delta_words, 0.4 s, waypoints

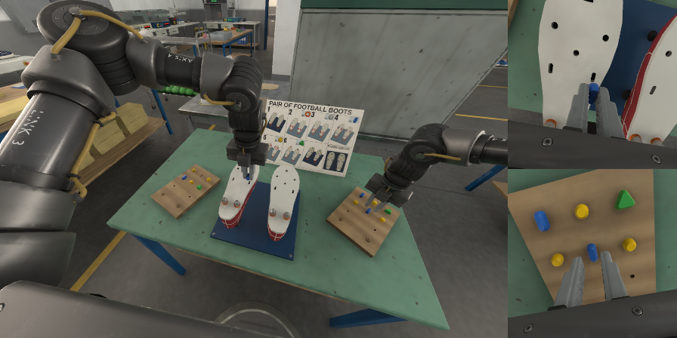R 437 535 345, 0 100 0, 65 0 -76, 21. L -17 399 373, 0 100 0, 96 0 -27, 11. Base. Camera 593, 0 71 71, 100 0 0

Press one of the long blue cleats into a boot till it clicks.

R down 21 L right 2 down 22 away 6 close 11
